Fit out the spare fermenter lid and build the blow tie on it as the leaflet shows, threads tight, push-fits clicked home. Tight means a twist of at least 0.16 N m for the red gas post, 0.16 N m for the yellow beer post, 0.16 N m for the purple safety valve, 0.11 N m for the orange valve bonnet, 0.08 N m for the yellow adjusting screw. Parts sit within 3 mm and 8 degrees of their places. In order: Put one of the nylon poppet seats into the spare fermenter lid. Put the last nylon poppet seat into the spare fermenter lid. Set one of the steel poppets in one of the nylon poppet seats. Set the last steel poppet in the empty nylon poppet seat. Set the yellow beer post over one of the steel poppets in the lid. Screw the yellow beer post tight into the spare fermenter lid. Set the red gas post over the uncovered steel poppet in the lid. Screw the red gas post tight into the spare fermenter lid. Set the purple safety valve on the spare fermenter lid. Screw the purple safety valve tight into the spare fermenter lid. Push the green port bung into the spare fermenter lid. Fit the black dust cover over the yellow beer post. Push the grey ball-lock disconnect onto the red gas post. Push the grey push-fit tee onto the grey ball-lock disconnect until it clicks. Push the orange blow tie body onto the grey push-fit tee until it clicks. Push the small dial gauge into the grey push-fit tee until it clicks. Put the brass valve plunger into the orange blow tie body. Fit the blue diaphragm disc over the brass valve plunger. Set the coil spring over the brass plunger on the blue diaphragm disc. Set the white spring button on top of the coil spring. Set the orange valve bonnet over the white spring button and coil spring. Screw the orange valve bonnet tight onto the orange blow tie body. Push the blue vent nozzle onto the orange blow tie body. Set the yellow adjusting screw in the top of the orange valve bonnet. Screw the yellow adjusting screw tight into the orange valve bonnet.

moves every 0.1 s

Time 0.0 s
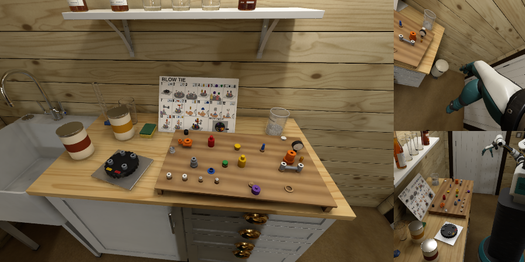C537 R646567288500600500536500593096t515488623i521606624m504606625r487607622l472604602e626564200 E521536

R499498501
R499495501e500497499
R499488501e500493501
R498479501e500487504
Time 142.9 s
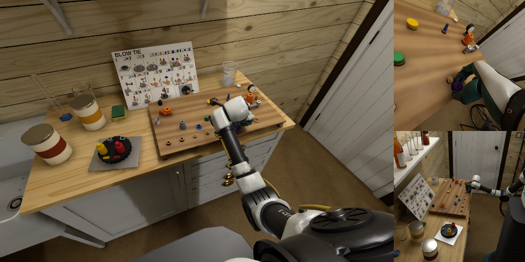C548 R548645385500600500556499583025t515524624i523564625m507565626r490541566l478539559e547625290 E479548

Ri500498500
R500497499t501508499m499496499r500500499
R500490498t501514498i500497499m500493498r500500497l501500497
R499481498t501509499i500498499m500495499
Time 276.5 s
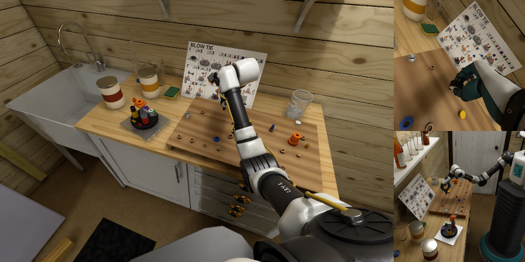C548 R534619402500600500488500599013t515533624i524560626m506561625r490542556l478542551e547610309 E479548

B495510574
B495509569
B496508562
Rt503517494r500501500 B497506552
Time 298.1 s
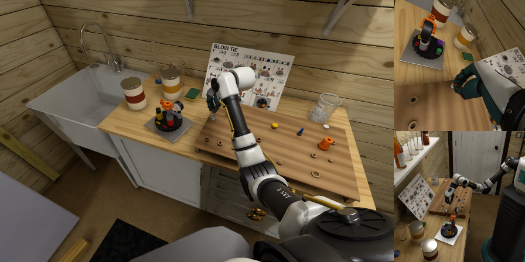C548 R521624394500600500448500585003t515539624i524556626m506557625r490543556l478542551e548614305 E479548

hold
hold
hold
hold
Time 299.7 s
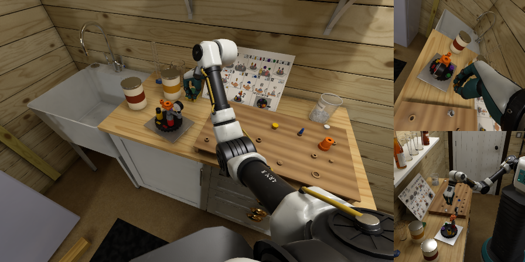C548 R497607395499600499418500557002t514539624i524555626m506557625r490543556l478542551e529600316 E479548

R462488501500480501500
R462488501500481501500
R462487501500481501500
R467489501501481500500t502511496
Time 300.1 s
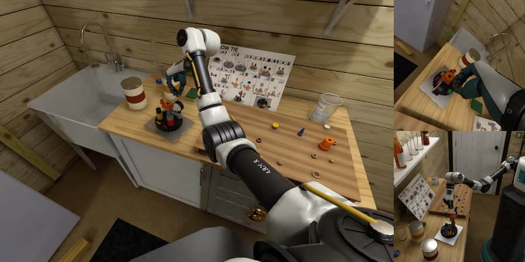C548 R481603396498600498405499533002t514538624i525555625m506557625r490543556l478542551e520589321 E479548

R472491500501482501500
R476496499500487501500
R480501499500491501500m499494498
R486509499
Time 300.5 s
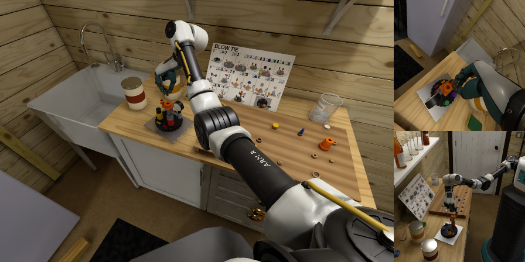C548 R472603396498600498401498515002t515539624i525555625m506557625r490543556l478542551e515579323 E479548

R491515499
R496512499
hold
hold
hold
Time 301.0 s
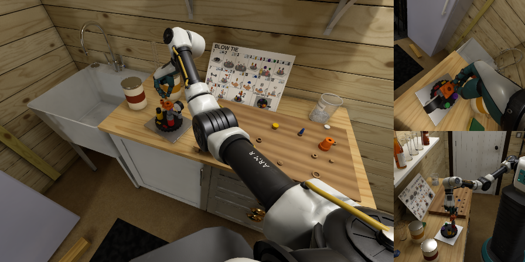C548 R471607397498600498401498515002t515539624i525555625m505556625r490543556l478542551e514580323 E479548

hold
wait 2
R502503494501500501500
R505507492502500502500
R505509493
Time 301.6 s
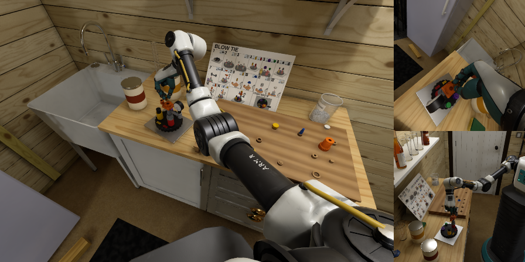C548 R472609395496600499401496515002t515539624i525555625m505556625r490543556l478542551e515584321 E479548

R502507497
R499505498
R498502498
R498501498
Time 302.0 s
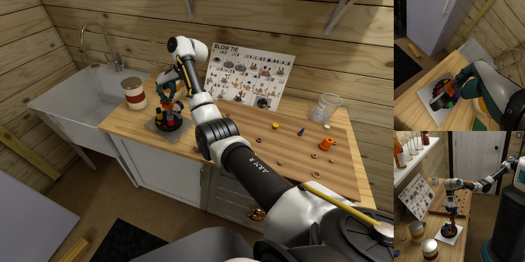C548 R472612395496600500401496515002t515539624i525555625m505556625r490543556l478542551e515586320 E479548

R499501498
R500501498
R500501498
hold
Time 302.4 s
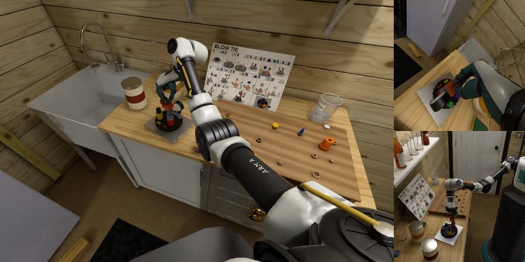C548 R472613395496600500401496515002t515539624i525555625m505556625r490543556l478542551e515587320 E479548

hold
hold
hold
hold
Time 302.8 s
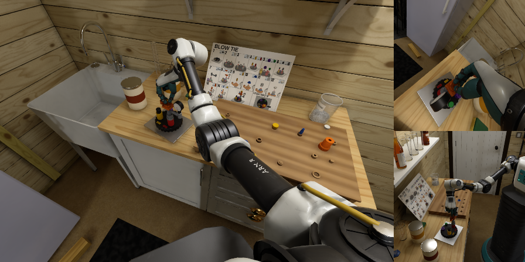C548 R472613395496600500401496515002t515539624i525555625m505556625r490543556l478542551e515587320 E479548

hold
R499498498
hold
hold
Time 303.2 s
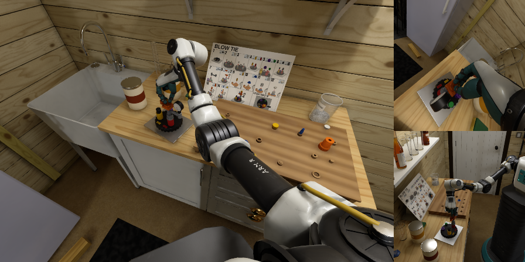C548 R472613395496600500401496515002t515539624i525555625m505556625r490543556l478542551e515587320 E479548

R499500498
R499502498t501508498i498495499m500495498
R499502498t500503499i499498499m500498499
Rt500499500i500501500m500501500
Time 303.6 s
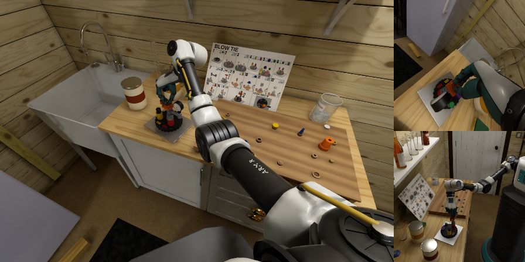C548 R472614395496600500401496515003t514538624i524555625m505556625r490543556l478542551e515588320 E479548

R499499499t500497500i501504500m500504500
Rt500496500i501505500m500505500
Rt501491500i500510500m500509500r500500503l501498502
R500496498t501493500i499507500m501506500r500499504l501497503
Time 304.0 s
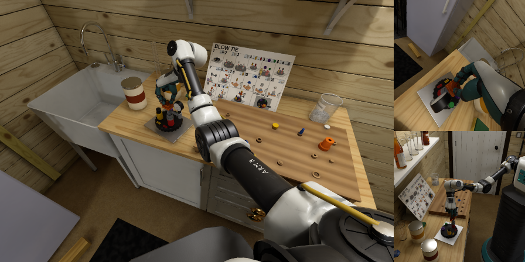C548 R472614395496600500401496515018t515531624i525563625m505564625r490542558l479540552e515587320 E479548

R503487499t501496500m501503500r500498507l500498505
R509477500t500495500i499504500m501503500r500499504
R524473504501502498500m500503500r500501503l501500503
R539477505500503497500i500503500r500500502l501500502
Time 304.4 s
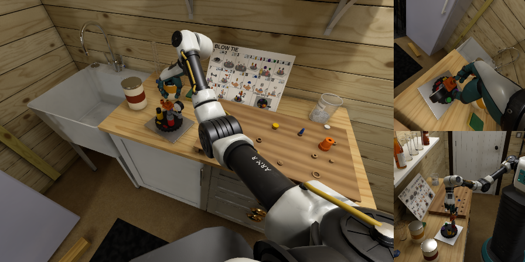C548 R479606396498600500401498517027t515525624i524568625m506568625r490541563l479539557e518586322 E479548

R551486501500502497500r500500502
R553496494500501498500l500500502
R551509483500499498500r500499501
R546518475500498499500r500499501
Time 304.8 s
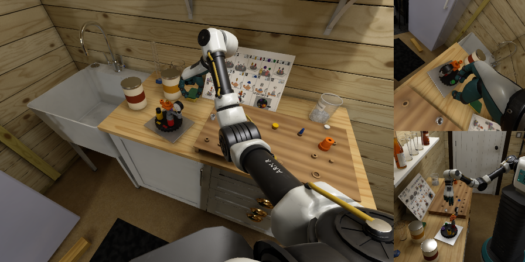C548 R500607393500600501402500517029t515525624i524569625m506568625r490541565l479539559e531592322 E479548

R545523471499497500500
R544523472499498501500
R546525474
R547525476500499501500
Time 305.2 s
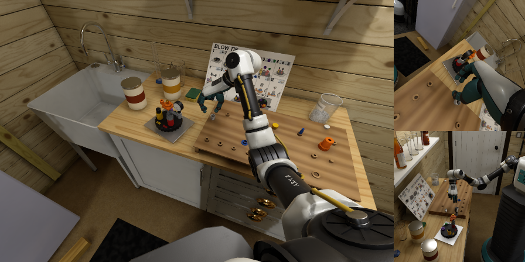C548 R519617382499600500401499515029t515525624i524569625m506568625r490540566l479539559e552605314 E479548

R547525477500499502500
R547524477
R547525476500499502500
R546524476
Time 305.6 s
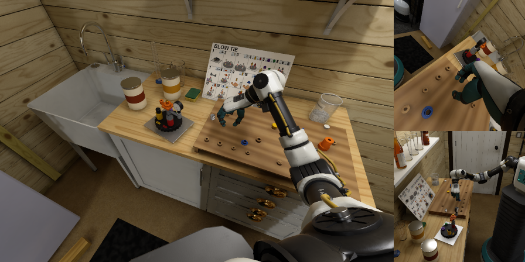C548 R538628373497600501401497514029t515525624i524569625m506569625r490540566l479539559e579606301 E479548

R545523477500500502500
R541522480
R529521485
R517520491500501500500
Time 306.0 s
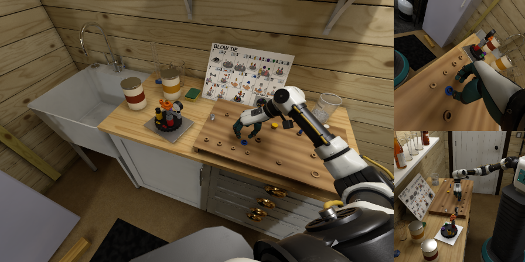C548 R553638366495600501401495514029t515525624i524569625m506568625r490540566l479539559e599597290 E479548

R506513496
hold
hold
hold
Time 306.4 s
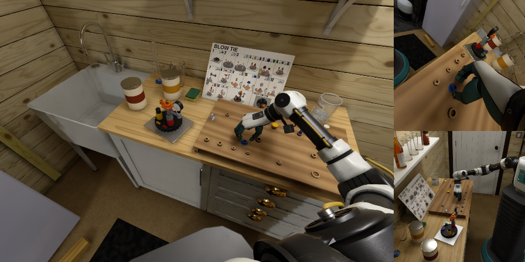C548 R554640366495600501401495515029t515525624i524569625m506568625r490540566l479539559e601597288 E479548

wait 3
R499499500
hold
R499499500
hold
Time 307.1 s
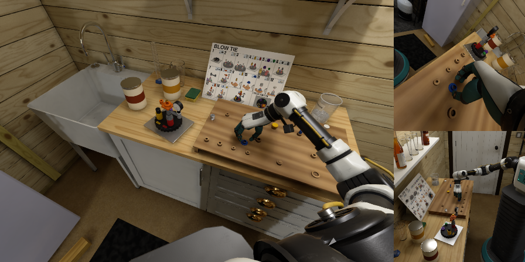C548 R554640366495600501401495515029t515525624i524569625m506568625r490540566l479539559e600597288 E479548

hold
R499505500
R499511500t500505500i500495500m500495500
R499511500
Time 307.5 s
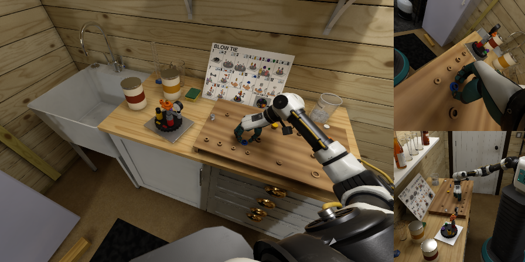C548 R554644366495600501401495515024t515527625i524566625m506566625r490540566l479539559e599599288 E479548

R499505499t500505500i500495500m500495500
R499501499500500500500t500505500i500495500m500495500
Rt500504500i500495500m500495500
Rt500505500i500494500m500495500
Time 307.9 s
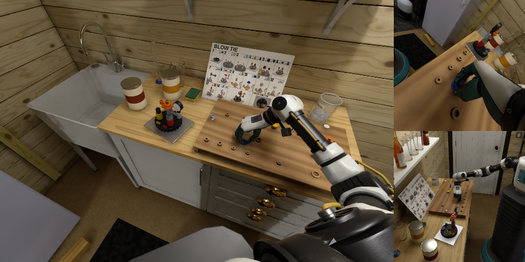C548 R554645366495600501401495515013t515532625i524560626m506560626r490540566l479539559e598600288 E479548

Rt500503500i500494500m500499500
Rt500502499i499499499m500499499
Rt501507498i499498499m500497499l500500499
Rt501511496i499496498m500495498r500500497l501500498
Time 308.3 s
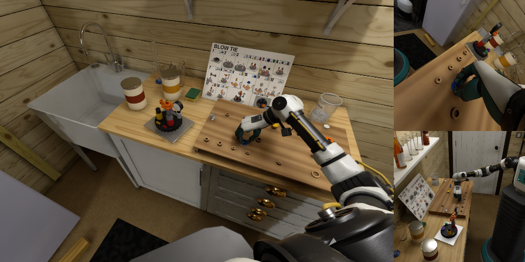C548 R554645366495600501401495515011t515533624i524559626m506559626r490540565l479539559e598600288 E479548

R500497500t501513496i499494498m500494497l501500497
R499492499t501511497r500500497
R499486499t501511497r500500497l501501497
R499483499r500500497
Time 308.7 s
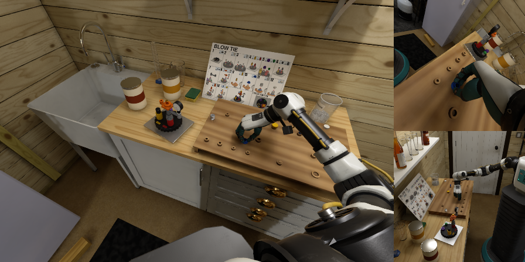C548 R554642366495600501401495515010t515534624i524559625m507559625r490540561l479539555e599598288 E479548

R499483499m499494498r500500497l500500498
R499489499r500500497l500500498
hold
hold
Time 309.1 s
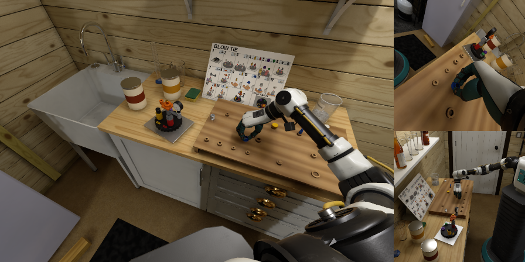C548 R554638366495600501401495515010t515534624i524559625m506559625r490540558l479540553e601596289 E479548

R498486500i499494498r500501498l500501499
R494473501
R485465505
R474465508r499501499l500501499
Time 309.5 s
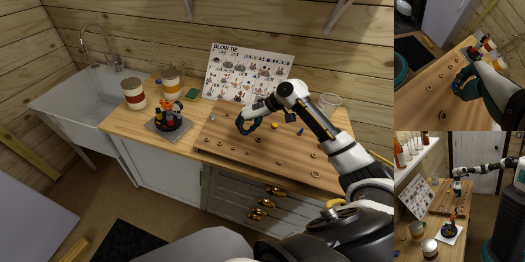C548 R550628368495600501401495515010t515534624i524558625m506559625r490541557l479541552e601594291 E479548

R462470512499497500500
R454475516499494500500
R448477518499494500500r500502499
R448477518500495500500
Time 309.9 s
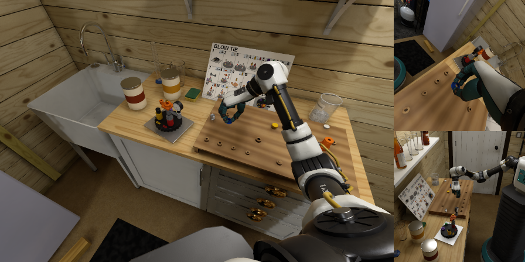C548 R532618374495600499400495508010t515534624i524558625m506559625r490543556l478541551e579603304 E479548

R447476518500495500500
R448477517500495500500
R447476517500495500500
R447476517500496500500
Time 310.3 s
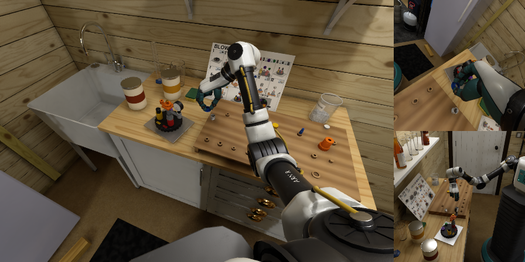C548 R511609382494600498400494501010t515534624i524558625m506559625r490543556l478541551e551601316 E479548

R447476517500496499500
R448476517500495499500
R449477516501495500500
R449477517501496500500
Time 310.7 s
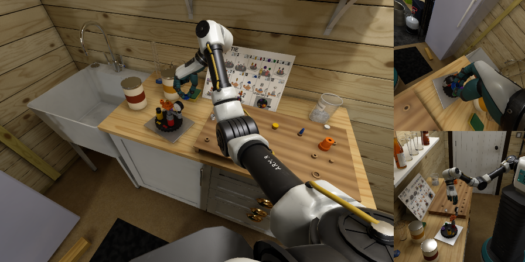C548 R489600389495600497400495494010t515534624i524558625m506559625r490543556l478541551e529588324 E479548

R453479515500495500500
R459483513500495500500
R467494510501497500500
R473506508
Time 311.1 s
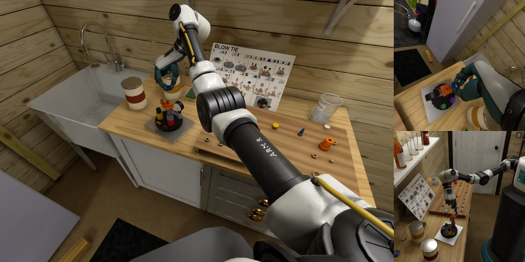C548 R474596395496600496401496489010t515534624i524558625m506559625r490543556l478541551e516567327 E479548

R483517505501500501500
R492520502
R498515500
hold
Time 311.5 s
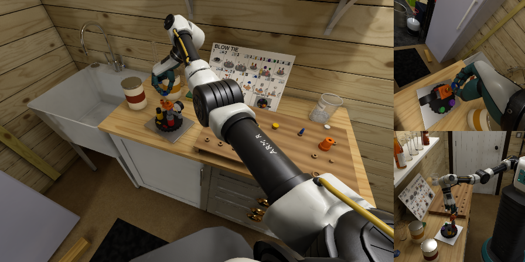C548 R470603397495600497401495489010t515534624i524558625m506559625r490543556l478541551e514563327 E479548

hold
hold
hold
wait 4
R501498496
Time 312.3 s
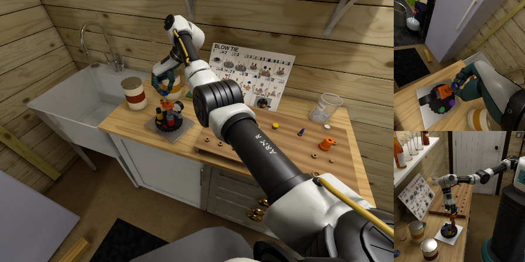C548 R470603397495600497401495489010t515534624i524558625m506559625r490543556l478541551e514563327 E479548

hold
Rt500511497m500495498
hold
hold
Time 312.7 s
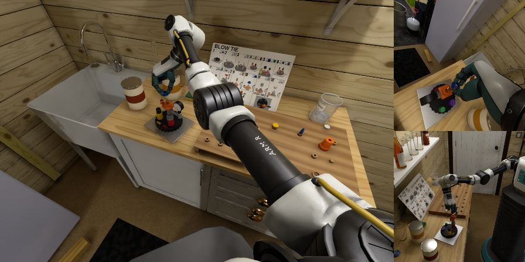C548 R471603396495600497401495489010t515534624i524558625m506559625r490543556l478541551e514565327 E479548

R501503496
R502507494
R503509494
R503508495
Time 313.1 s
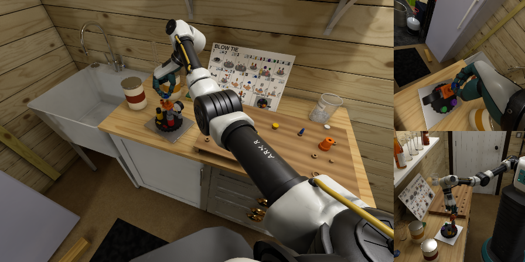C548 R471606395495600497401495489010t515534624i524558625m506559625r490543556l478541551e515570326 E479548

R502508496
R501508497
R500505498
hold
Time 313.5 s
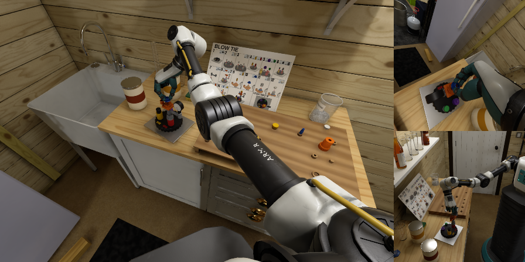C548 R472609395495600497401495489010t515534624i524558625m506559625r490543556l478541551e515573326 E479548

R499501498
R499501498
R499501497
R500501497
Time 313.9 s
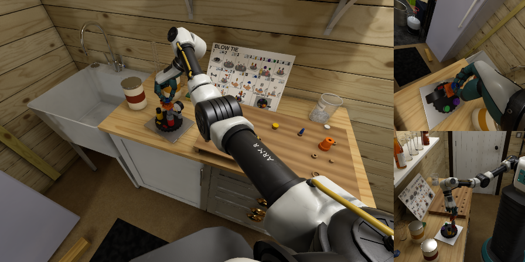C548 R472610395495600497401495489010t514534624i524558625m506559625r490543556l478541551e515573326 E479548

hold
hold
hold
R499503498
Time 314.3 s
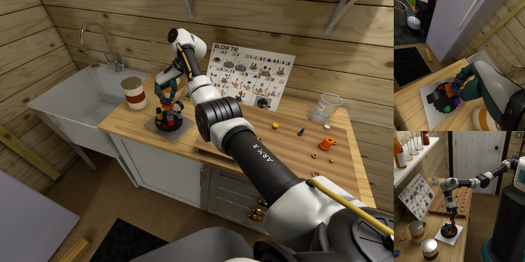C548 R472611395495600497401495489010t514534624i524558625m506559625r490543556l478541551e515573325 E479548

R499507498t501509497i499495498m500496498
R499506498t500503499i500498499m500499499
R500502498t500499500i500501500m500501500
Rt500497500i500504500m500503500
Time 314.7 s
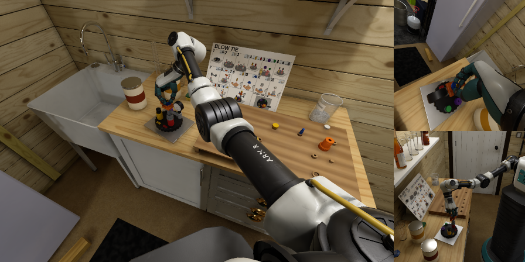C548 R472614395495600497401495489012t514532624i525559625m506560625r490543556l478541551e515574325 E479548

Rt500495500i500506500m500505500
Rt501492500i500509500m500509500r500498504l500500503
R499496498t501495500i500506500m500506500l500499503
R499486498i499503500r500498507l501498506
